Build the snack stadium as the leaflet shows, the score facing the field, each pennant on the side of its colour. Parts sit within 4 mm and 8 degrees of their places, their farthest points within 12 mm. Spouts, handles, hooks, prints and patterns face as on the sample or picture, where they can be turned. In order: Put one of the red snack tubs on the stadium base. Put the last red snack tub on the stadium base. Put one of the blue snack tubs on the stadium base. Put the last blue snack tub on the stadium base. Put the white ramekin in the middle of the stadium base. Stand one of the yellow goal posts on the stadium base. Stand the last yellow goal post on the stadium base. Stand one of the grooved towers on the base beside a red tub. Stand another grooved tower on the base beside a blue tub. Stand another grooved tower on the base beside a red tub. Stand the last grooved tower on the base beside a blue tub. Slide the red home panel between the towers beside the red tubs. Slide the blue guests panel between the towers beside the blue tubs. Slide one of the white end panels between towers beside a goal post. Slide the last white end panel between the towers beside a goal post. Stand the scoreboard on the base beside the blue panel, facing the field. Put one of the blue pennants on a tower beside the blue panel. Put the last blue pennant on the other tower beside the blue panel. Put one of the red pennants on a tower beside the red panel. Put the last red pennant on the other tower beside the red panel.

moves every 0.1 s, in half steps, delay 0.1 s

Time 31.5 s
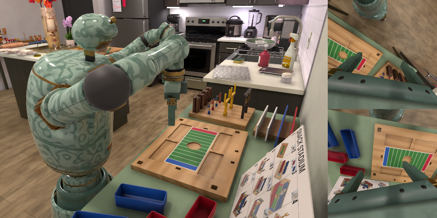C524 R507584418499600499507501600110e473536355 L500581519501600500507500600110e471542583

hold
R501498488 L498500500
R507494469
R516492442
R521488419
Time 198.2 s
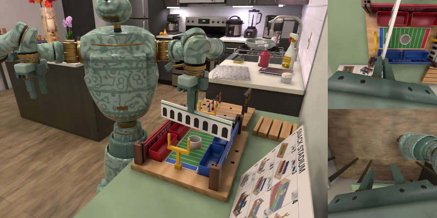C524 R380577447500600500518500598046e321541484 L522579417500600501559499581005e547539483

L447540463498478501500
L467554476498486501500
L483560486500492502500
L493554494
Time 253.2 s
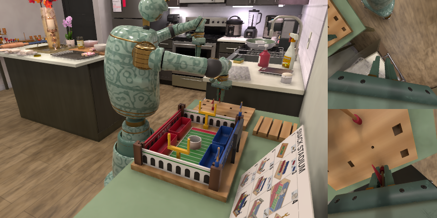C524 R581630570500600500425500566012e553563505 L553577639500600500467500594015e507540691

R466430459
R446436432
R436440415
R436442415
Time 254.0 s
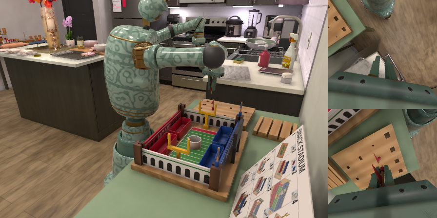C524 R562605544501600500425500566012e548544474 L553577639500600500467500594015e507540691

R491512488
hold
hold
hold
B498501495
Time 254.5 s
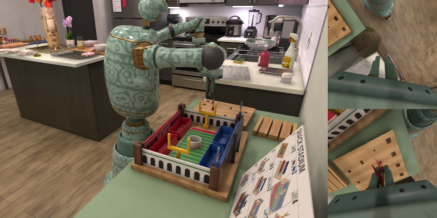C524 R560607541500600499425500566012e546545470 L553577639500600500467500594015e507540691

B491504482
B483508464
B476512449
B472514441
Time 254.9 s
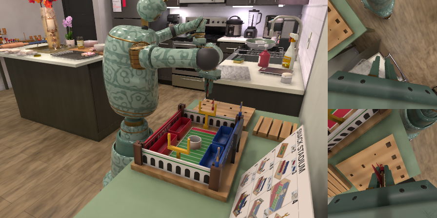C524 R555607537499600499429500570012e537545467 L554577635500600500472500596015e510540689

B471514440
B475512448
B481509460
B490505478
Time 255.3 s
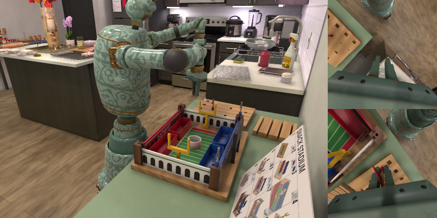C524 R536606525500600500442500581012e507545459 L552577621500600500489500599015e519540683

hold
hold
hold
hold
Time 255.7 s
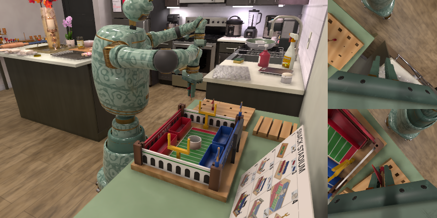C524 R533607523500600500445500583012e501545458 L552577618500600500493500600015e521540681

hold
hold
R498498500500498500500
R487492493500492500500
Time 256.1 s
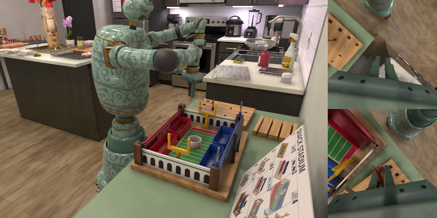C524 R532607523500600500445500583012e501545458 L551577618500600500493500600015e521540681

R477484484500484500500
R463476473500472500500
R452474466500464500500
R452490466500464500500
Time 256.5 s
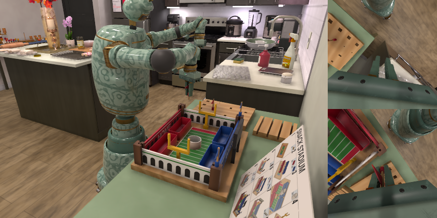C524 R528603520500600500435500576012e497544454 L551577619500600500493500600015e521540681

R461510472500470500500
R479524485500484500500
R493528494500494500500
R498518500
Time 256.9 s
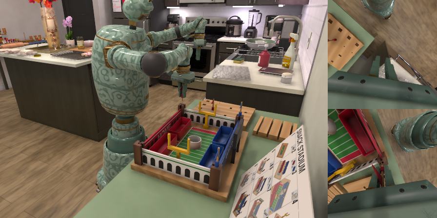C524 R520604514500600501421500561012e490546447 L551577618500600500493500600015e521540681

hold
hold
hold
R500506502498500501500
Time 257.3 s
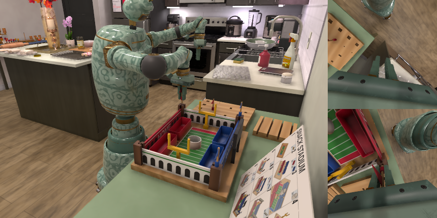C524 R520607514500600500420500560012e490548447 L551577618500600500493500600015e521540681

R500512502497500503500
R498512501
R498508500
R498510500
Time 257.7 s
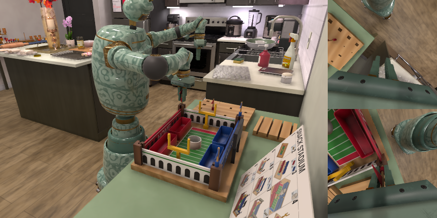C524 R520609514498600499420499560012e491549448 L551577618500600500493500600015e521540681

R500514500
R500516500
R500516500
R498516500
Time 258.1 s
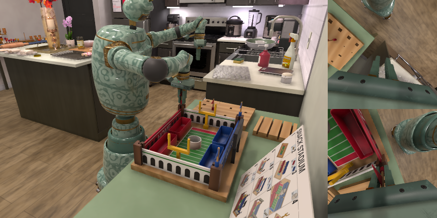C524 R520612514498600499420499560012e491551448 L551577618500600500493500600015e521540681

R498516500
R498512500
hold
R498512500500500502500
hold
